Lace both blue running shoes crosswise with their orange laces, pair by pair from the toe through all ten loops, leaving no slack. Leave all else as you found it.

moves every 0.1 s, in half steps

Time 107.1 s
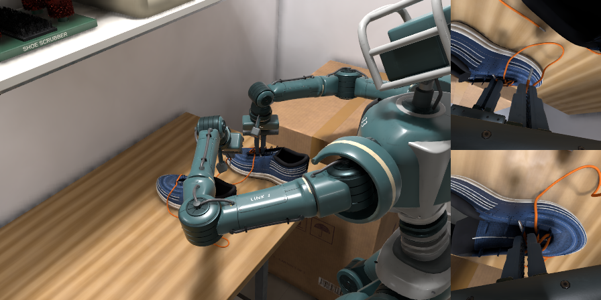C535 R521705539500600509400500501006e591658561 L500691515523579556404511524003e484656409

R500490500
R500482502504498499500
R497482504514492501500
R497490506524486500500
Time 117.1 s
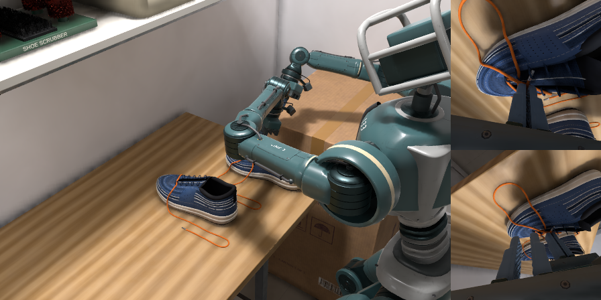C535 R534691570458579456562489422014e630660578 L521705541470595489530499405003e506652476

L505504495495472526500
L507500497497482516500e521482518
L508500501499494504500
L508500503504498491500e494482497
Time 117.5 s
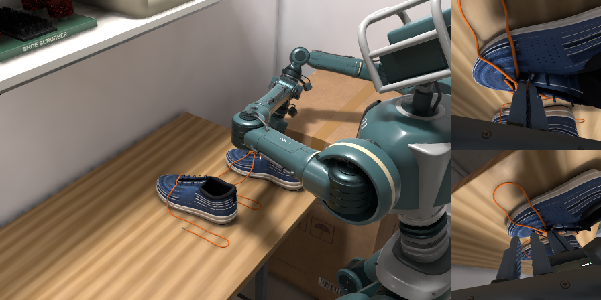C535 R534691570457579456562489422014e630660578 L523705540464592484540500409003e510648481

L508504501508498481500
L506502501511498476500
L504504501513498474500
L502504500507500483500
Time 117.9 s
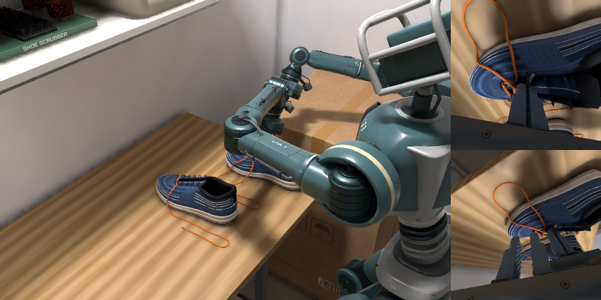C535 R534691570457579456562490422014e630660578 L524706540480598491542501409003e506649476

L502502500503500492500
hold
L500500500500500500500
hold
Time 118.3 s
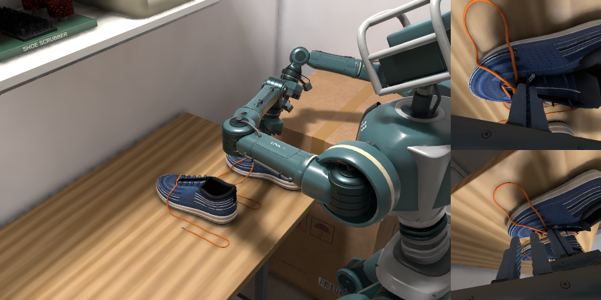C535 R534691570457579456562489422014e630660578 L524706541481598492542500409003e505649475

hold
hold
hold
hold
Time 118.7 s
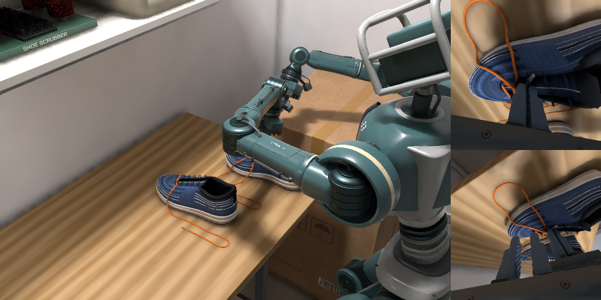C535 R534691570458579456562489422014e630660578 L524706541481598492542500409003e505649476

hold
hold
hold
hold
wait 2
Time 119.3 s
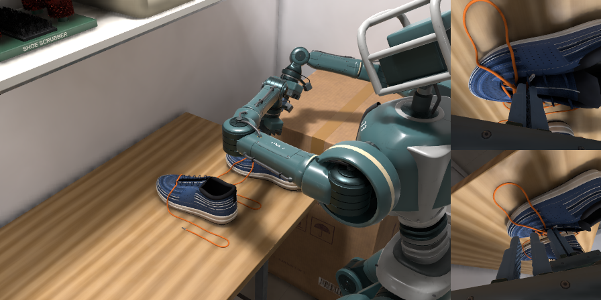C535 R534691570457579456562489422014e630660578 L524706541481598492542500409003e505649476

L500500498500500500510
L500500498500500500506
L500500500
hold
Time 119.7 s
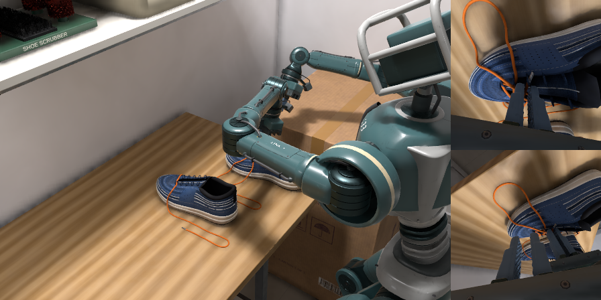C535 R534691570457579456562489422014e630660578 L524706540481598492542500409007e505649475

hold
hold
L500496500
L500486500500502502500
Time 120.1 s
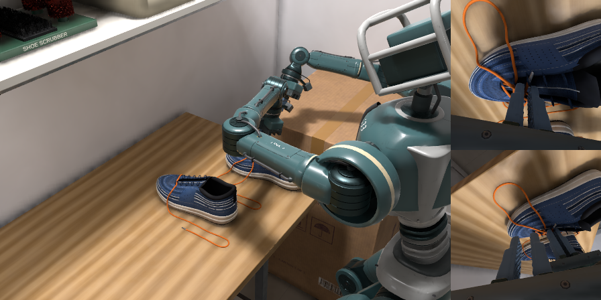C535 R534691570457579456562489422014e630660578 L524705540481598492542500409007e505649475

L496480499497508508500
L490482500493518515500
L488488500493520515504
L492494501496512509500
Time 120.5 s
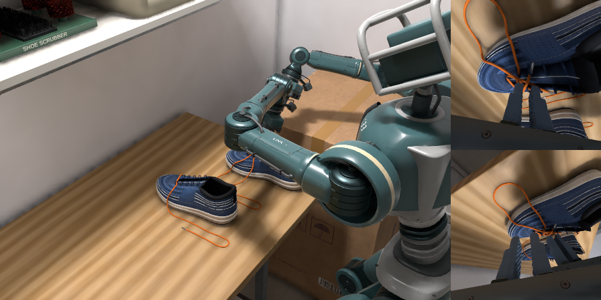C535 R534691570457579456562489422014e630660578 L522702540471595491531500405011e506646477

L498498500
hold
hold
hold
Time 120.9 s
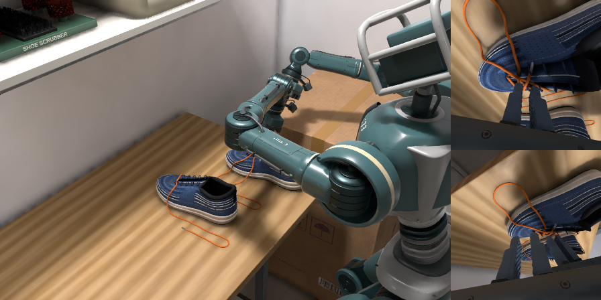C535 R534691570457579456562489422014e630660578 L522702540471595491531500405011e506646477

hold
L494508499497508508503
L489516496495514513500
L492518497498510510495
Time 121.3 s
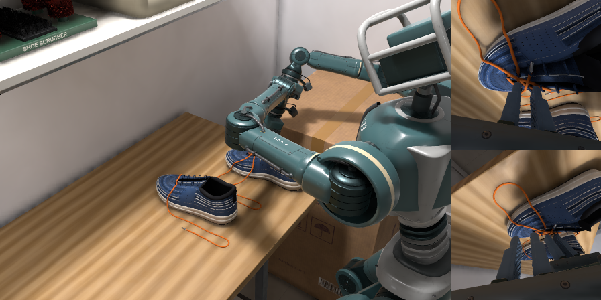C535 R534691570457579456562489422014e630660578 L521704540464593491525500403014e507646477

L496514499499504504500
L498508500
hold
L500500500500500500495
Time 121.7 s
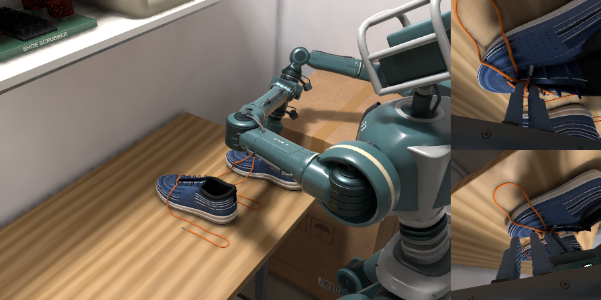C535 R534691570457579456562489422014e630660578 L520705540464593491524500403004e507647477

L500500500
hold
hold
L502500500500498498500
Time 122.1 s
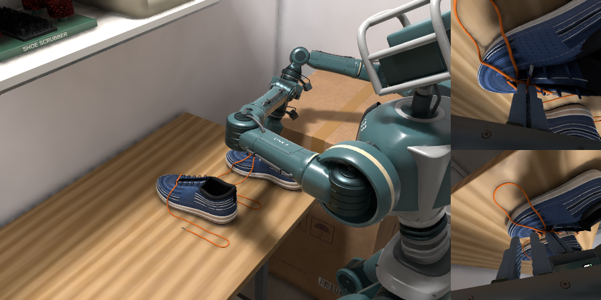C535 R534691570457579456562489422014e630660578 L520705540464593491524500403002e507647477

L502498498500486498490
L505496497500474500500e509496508
L510496500500480498500
L512498502503490496500
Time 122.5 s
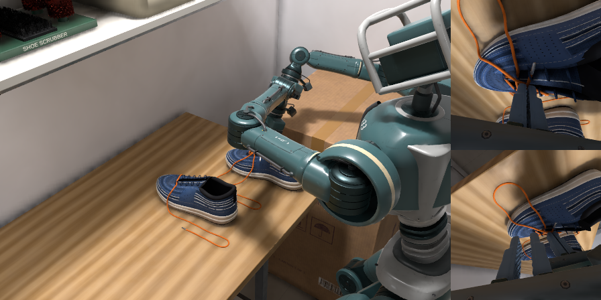C535 R534691570457579456562489422014e630660578 L522705540467593487537500407002e508646479

L513502505503494494500
L513502505503496492500
L509500504
L504500501500498498510
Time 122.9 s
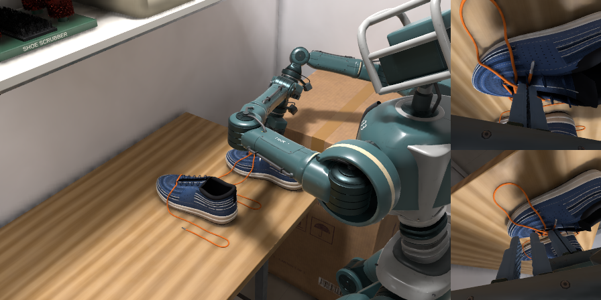C535 R534691570458579456562489422014e630660578 L524705540470595488539500408002e508647479

L500500500500500500507
hold
hold
L500498500
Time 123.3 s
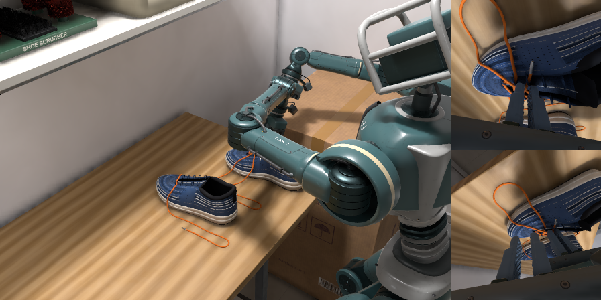C535 R534691570457579456562489422014e630660578 L524705540470595488539500408007e508647479

L500490500
L498484500500502500500
L492486499500510498500
L486492497501516496504
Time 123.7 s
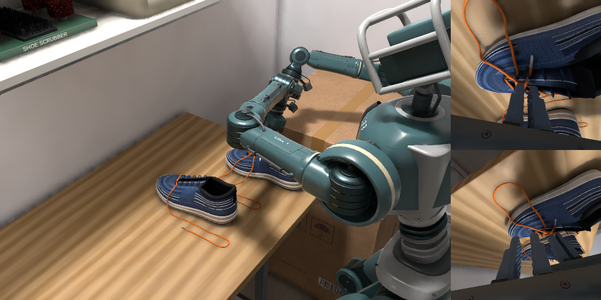C535 R534691570457579456562489422014e630660578 L523702540471595489534500406007e507646478

L488498500500512498500
L496500501
hold
hold
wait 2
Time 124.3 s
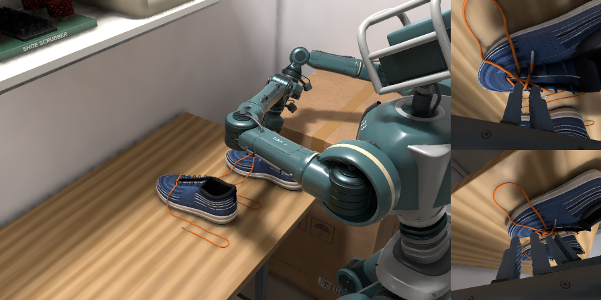C535 R534691570457579456562489422014e630660578 L522702540471595490531500405011e506646477

hold
L498490498504518499540
L494482497506538499540
L491486494511554498540e461486456
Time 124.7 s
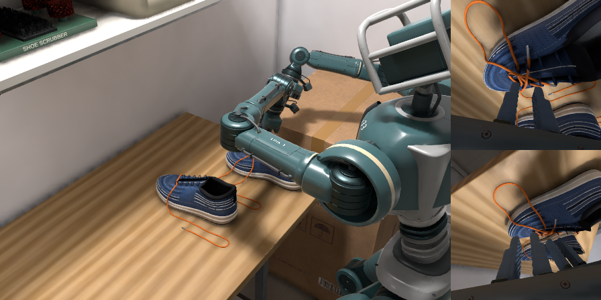C535 R534691570457579456562489422014e630660578 L521700540470595499513503401025e503645474

L493496495513566498540e457494449
L493502493514572499533e456500443
L495502493515572497500e457500437
L495504493513572496500
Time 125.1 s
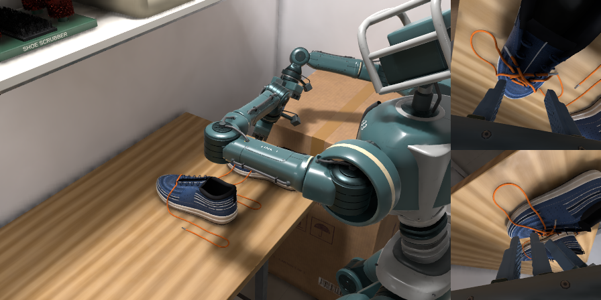C535 R534691570458579456562489422014e630660578 L520700538478595524461514409061e494644462

R498498500500500500540 L495498493513572498500
R499502494501496496540 L498500489513572496500
R499506486499492492540 L498502489511572494500
R496512469499486482536 L500504488508572491500
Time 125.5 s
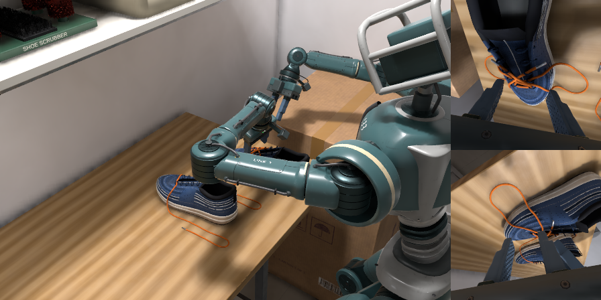C535 R534692568463581454564486424040e628660578 L520700536499592539421524443062e487648448

R494518456497480473500 L503502486506572489500
R491518450498476469500 L501502482505574487500
R491518448498476469500 L499502482505574487500
R493518450497476471500 L501500482505574487500e499520492
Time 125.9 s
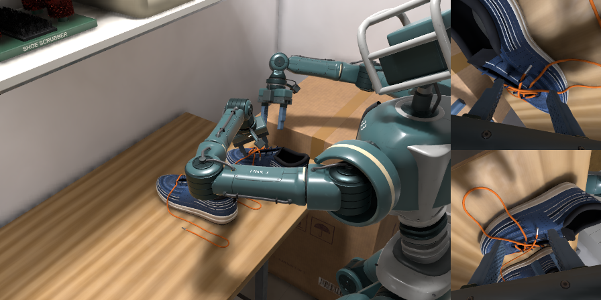C535 R532696557490585448571470437062e613658574 L520700533529589536406534492062e485653440

R494518454497478473500 L502502478503574486500e502516500
R495516462498484479500 L502502478503572486500
R495514475499490486500 L501502482504564489500
R497514485499494492500 L502510490503544492500
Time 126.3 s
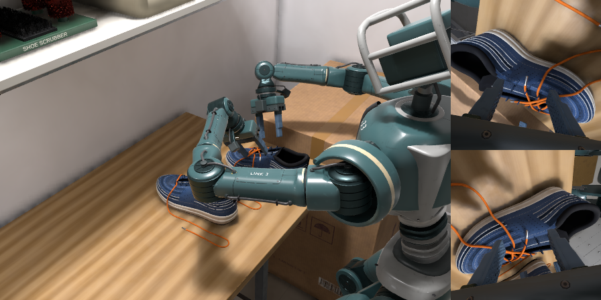C535 R531699550508584446573458445062e601658568 L520700529550584519417542537062e486657442

R497514493 L504516499503522496500
R498508498 L504512501
L502504500500502500500
hold
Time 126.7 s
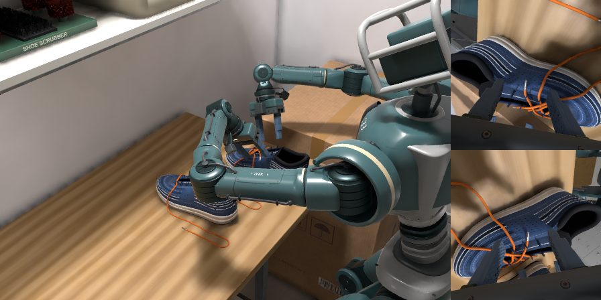C535 R531701549509584447573458446062e600659567 L521702529552584516420542542062e487659444

hold
R500502500500500500460 L500502500500498500460
R500504498500500500460 L502506500509496496460
R501506494500498500460 L504508501518492491460
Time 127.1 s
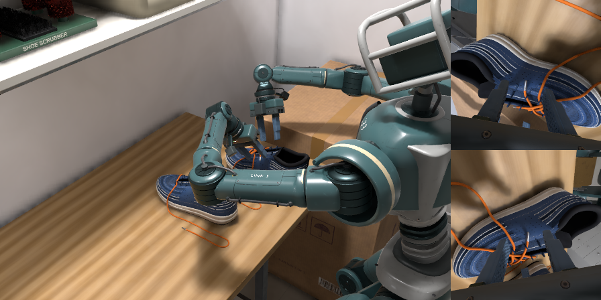C535 R531701549509584447573458446044e600659567 L521703529554582521420542542044e487660443

R501508494 L502508500521490488468
R501508494500498502500 L502506498521488488500
R503510494 L504508499521488488500
R503508492 L504508501521490488500
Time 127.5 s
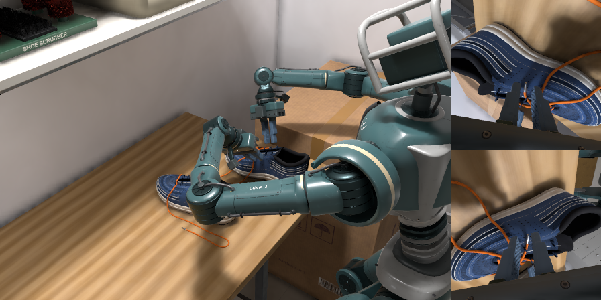C535 R531703547509584447574459447018e601660567 L522705529559572537420543542017e486665434

R501510492 L506510501520492490500
R501512492 L506510501518492491500
R501514492 L508508503509494494500
R501514492 L506506503
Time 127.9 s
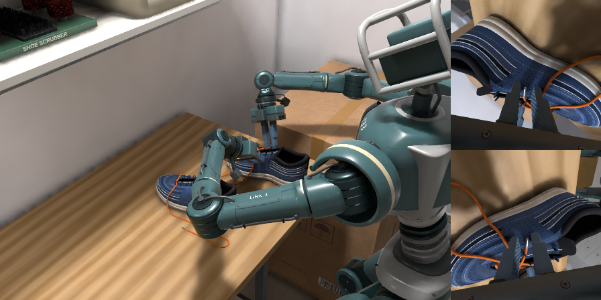C535 R531706545509584447574459447018e601662567 L523706529560564547421544542017e486670428

R501510494 L502502502
R501506496500500500492 L500500500498498498493
R500504498503510494500 L500498500491490492500
R498506500504520489500 L500500500482480487500
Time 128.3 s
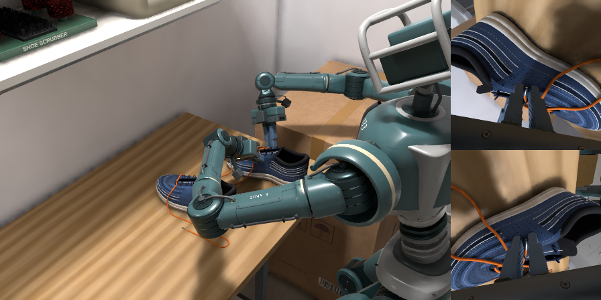C535 R532706545508584447570457443010e602662567 L523706529560564547420549536009e486670428

R496506499503526484500 L500502500477476481500
R496504499503526484500 L502500500479476482500
R498502500502516490500 L502500500486486489500
R498502498503506496491 L500500500494496497490
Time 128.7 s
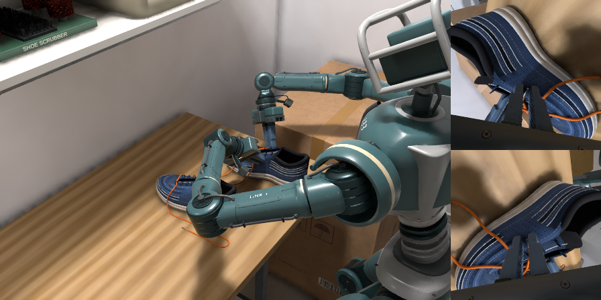C535 R531706545509584447557452434009e601662567 L523707529561564547422560518009e486670428

hold
R500502498500500500500
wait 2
L502502502
R500504498
hold
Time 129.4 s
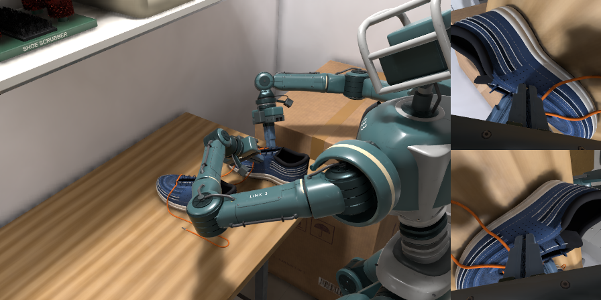C535 R531706545508584447557452433003e601662567 L523706529561564547422560519003e486670428

hold
hold
R509500506502500500500 L500500488497498504500
R520498512508502499500 L498496475492498509500
R528490511524510500500 L501490472479498525500
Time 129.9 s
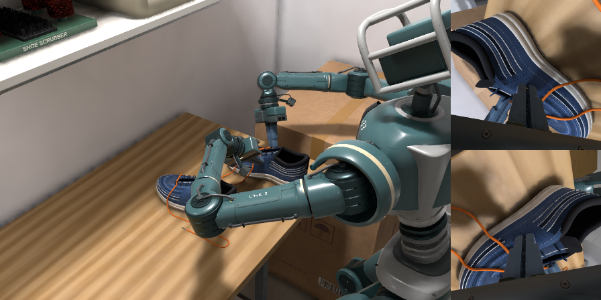C535 R534706547508587451556456430003e604662569 L523706526557569545419557515003e486668426

R533484510540516501500 L507488475464496540500
R537480509553520502500 L510486477458494549500
R537476507555522502500 L509484475456494553500
R546478506548524503500 L507480473456494553500e510424579
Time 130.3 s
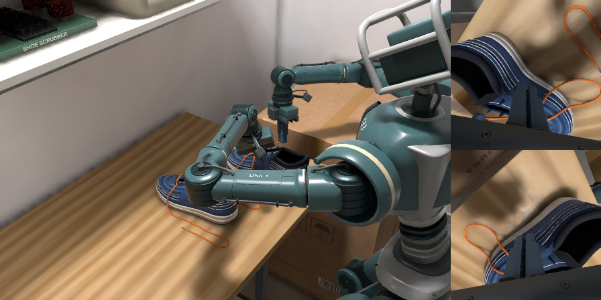C535 R542701548501599486544487411003e613655574 L525703520525595520403526499003e484655436

R560482507538526501500 L508480469458492549500e518430581
R578486508521530498500 L519482451467486537500
R592490507509532498500 L530486428480480521500
R599490506502532498500 L539490410490474508500
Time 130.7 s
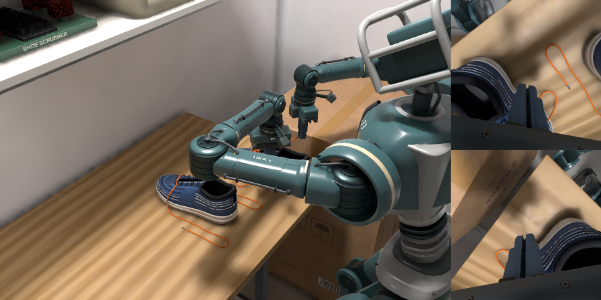C535 R559699550500600501523501403003e626651578 L530700508500600501401501485003e487644446

R601492504500532500500 L543492398495468503500e486484453
R591500505498534500500e589496504 L546492395498466500500
R573512503498536498500e575496502 L547496399500466498500
R535538500498540498500 L539510420500464498500
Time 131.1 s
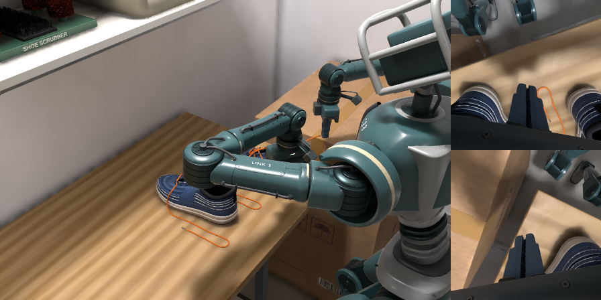C535 R577700551500600500497500400003e645650580 L539699486499600501408499461003e484641436

R498564498498544498500 L526534450498460498500
R472578499500548500500 L507560493498454498500
R464584495502548500500 L494584523500448498500
R465576491502544500500 L489592539502446498500
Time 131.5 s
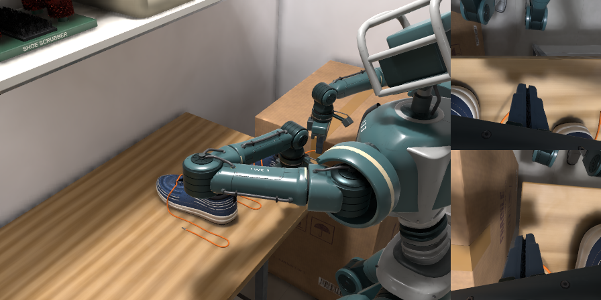C535 R571717550501600500463500407003e641657579 L540713486500600499427500431003e484648436

R470564486500540502500 L489588539502450500500
R475550481500534502500 L496572532502456500500
R481536480500528500511 L503552525502466500511
R490518488500516500500 L504528513500482500500
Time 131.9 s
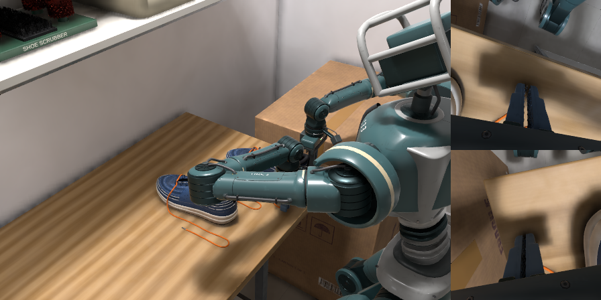C535 R566727546501600500442500419003e634664578 L540727492500600500450500413011e486658440

R497506495 L501508504500494500500
L500500500
hold
hold
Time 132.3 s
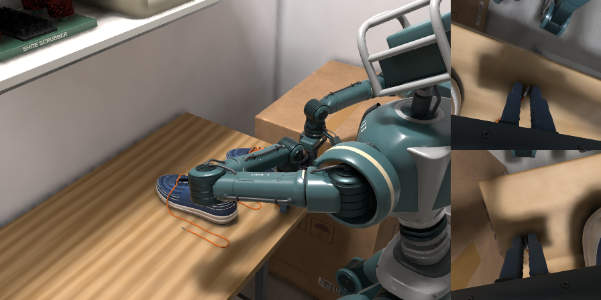C535 R566727546500600500441500419013e634665578 L540727492500600500451500413014e486659441

hold
hold
R498498500502500500522 L498498502500502500522
R487492506500492500500 L490490508500504500500
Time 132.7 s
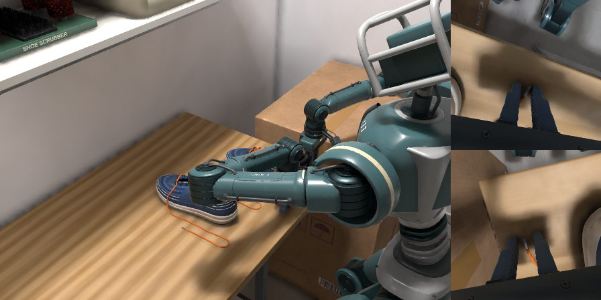C535 R566727546500600500442500419027e634665578 L539727492500600500450500413021e486659441

R473484511500484500500 L481482517500508500500e498478500
R467480514500482500500 L474480520500510500500
R468480510500484500500 L474482518500510500500
R480488507500490500500 L486488512
